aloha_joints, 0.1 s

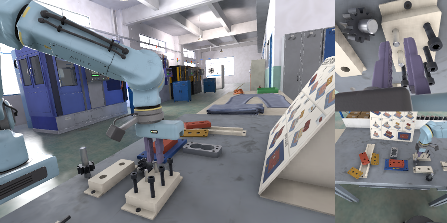R joints -68 -55 -124 89 -70 75 -66, 153 -564 61, 0 0 -100, 1 -100 0, 15. Torso joints 501. Camera -171 -785 237, 87 46 -18, 45 -89 -8
[-1.188, -0.962, -2.171, 1.545, -1.227, 1.309, -1.151, 0.20, 0.501]

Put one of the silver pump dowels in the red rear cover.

[-1.189, -0.978, -2.179, 1.555, -1.238, 1.286, -1.130, 0.20, 0.501]
